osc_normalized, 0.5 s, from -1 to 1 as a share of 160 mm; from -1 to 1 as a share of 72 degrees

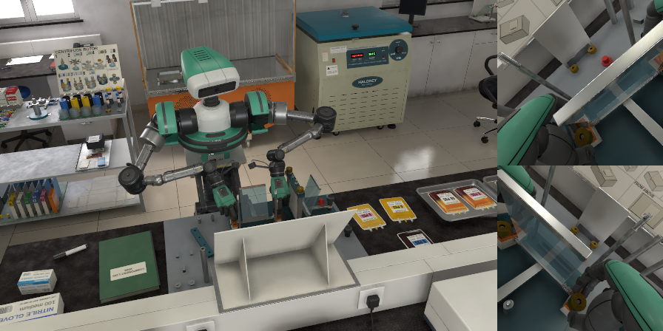R 415 10 82, -3 12 -99, 97 26 0, 25, tips 14 27 124, 24 67 124, 6 67 124, -10 40 62, -21 39 56. L 415 194 84, -10 1 -100, -99 8 10, 25, tips 17 -27 124, 23 -67 125, 6 -67 125, -10 -41 62, -22 -40 56. Base. Camera 1816 -170 1187, -84 15 -52, 21 98 -4

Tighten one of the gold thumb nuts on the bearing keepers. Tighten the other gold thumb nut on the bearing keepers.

[0.001, -0.002, 0.003, 0.000, 0.000, 0.325, 0.54, 0.006, 0.000, 0.001, 0.001, -0.003, 0.003, 0.000, -0.010, 0.003, 0.001, -0.003, 0.029, -0.002, 0.000, 0.018, 0.004, -0.001, 0.000, 0.003, -0.005, 0.328, 0.85, 0.001, -0.085, -0.021, -0.002, 0.029, -0.006, 0.000, 0.036, -0.012, 0.001, 0.001, 0.005, 0.008, 0.004, -0.001, 0.000, 0.000, 0.000]
